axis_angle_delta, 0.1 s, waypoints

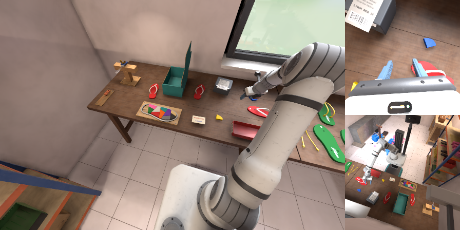R 702 -140 99, 38 5 -92, 34 -94 8, 55. Base. Camera -5 171 685, 58 17 -80, 28 -96 0

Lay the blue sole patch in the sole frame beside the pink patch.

position: 9.6 -8.1 -2.7; rotation: 0.38 -0.13 0.92 15.2
base: 0.0 0.0 -0.1
